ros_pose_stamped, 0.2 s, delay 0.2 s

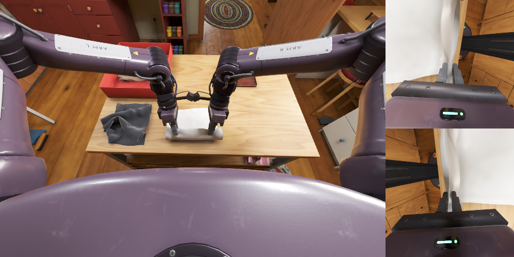R 360 -76 78, -39 14 -91, 92 0 -39, 9. L 362 72 78, -39 -14 -91, -92 0 39, 13. Base. Head 0 63. Camera 99 0 603, 46 0 -89, 0 -100 0
right_pose: {position: {x: 0.3603, y: -0.0757, z: 0.0777}, orientation: {x: -0.700, y: -0.682, z: 0.091, w: 0.189}}
right_gripper: {position: 0.0089}
left_pose: {position: {x: 0.3615, y: 0.0719, z: 0.0781}, orientation: {x: 0.702, y: -0.681, z: -0.092, w: 0.190}}
left_gripper: {position: 0.0129}
base: {forward: 0.0000, left: 0.0000, turn_left: 0.000}
head: {pan: -0.001, tilt: 1.099}

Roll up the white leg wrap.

right_pose: {position: {x: 0.3859, y: -0.0738, z: 0.0735}, orientation: {x: -0.689, y: -0.663, z: 0.153, w: 0.251}}
right_gripper: {position: 0.0069}
left_pose: {position: {x: 0.3865, y: 0.0739, z: 0.0736}, orientation: {x: 0.691, y: -0.661, z: -0.153, w: 0.251}}
left_gripper: {position: 0.0102}
base: {forward: 0.0000, left: 0.0001, turn_left: 0.000}
